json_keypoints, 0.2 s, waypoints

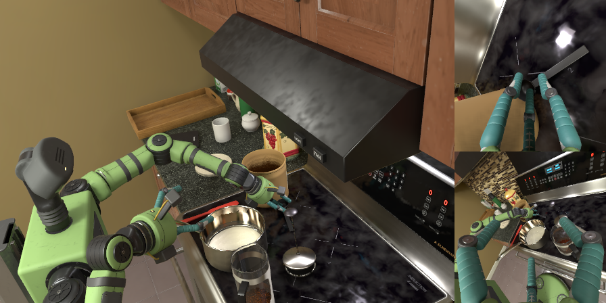R 378 -184 399, 69 64 -33, 69 -73 4, 102. L 702 175 38, 64 1 -77, -30 -92 -26, 32. Camera 362 -930 983, 14 85 -52, 96 -24 -15
{"right": {"points": [294.4, -260.7, 438.4, 336.0, -139.7, 396.7, 419.6, -228.3, 401.2]}, "left": {"points": [625.9, 173.1, 130.4, 694.6, 150.9, 31.1, 710.1, 198.3, 44.7]}}

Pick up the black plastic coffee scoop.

{"right": {"points": [295.4, -261.0, 438.1, 336.9, -139.9, 396.4, 420.6, -228.5, 400.8]}, "left": {"points": [638.8, 166.9, 122.3, 716.0, 149.3, 28.5, 723.2, 199.4, 39.3]}}
